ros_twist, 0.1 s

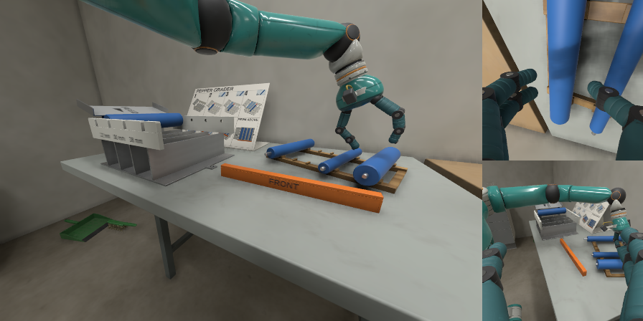R 329 -207 1064, 26 96 -7, 97 -26 4, 126, tips 0 -75 146, 12 74 147, -12 74 147. L 661 8 848, 7 -43 -90, 25 88 -40, 57, tips 0 38 145, 12 -37 147, -12 -37 147. Base. Head 34 17. Camera 168 53 917, 79 54 -30, 56 -83 0

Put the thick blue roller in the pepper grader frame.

right_twist: {linear: {x: 0.000, y: 0.000, z: 0.000}, angular: {x: 0.00, y: 0.00, z: 0.00}}
right_gripper: {position: 0.126}
right_thumb: {thumb_x: 0.000, thumb_y: 0.000, thumb_z: 0.000}
right_index: {index_x: 0.000, index_y: 0.000, index_z: 0.000}
right_middle: {middle_x: 0.000, middle_y: 0.000, middle_z: 0.000}
left_twist: {linear: {x: 0.006, y: -0.044, z: -0.106}, angular: {x: 0.00, y: 0.00, z: 0.00}}
left_gripper: {position: 0.058}
left_thumb: {thumb_x: 0.000, thumb_y: 0.000, thumb_z: 0.000}
left_index: {index_x: 0.000, index_y: 0.000, index_z: 0.000}
left_middle: {middle_x: 0.000, middle_y: 0.000, middle_z: 0.000}
cmd_vel: {linear: {x: 0.000, y: 0.000}, angular: {z: 0.00}}
head: {pan: 0.00, tilt: 0.00}
